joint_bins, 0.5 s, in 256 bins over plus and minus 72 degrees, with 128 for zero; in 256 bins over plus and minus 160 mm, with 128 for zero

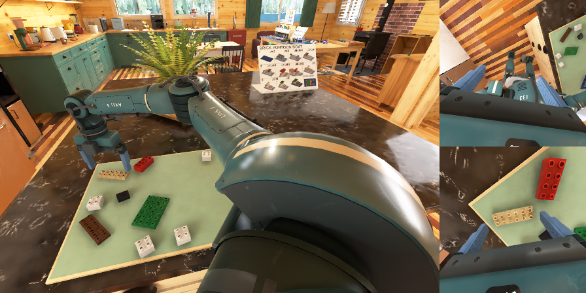R joints 93 40 -103 57 -82 82 86, 590 -349 50, 0 0 -100, -94 -34 0, 110. L joints 163 29 -114 81 -31 115 -128, 312 164 487, 0 0 -100, 0 -100 0, 110. Torso joints 432. Base. Head -64 35. Camera 68 -79 457, 36 -73 -57, -90 -44 0

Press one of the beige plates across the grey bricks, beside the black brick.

123 127 127 127 126 123 128 162 128 128 128 128 128 128 128 255 128 128 128 128 128 128
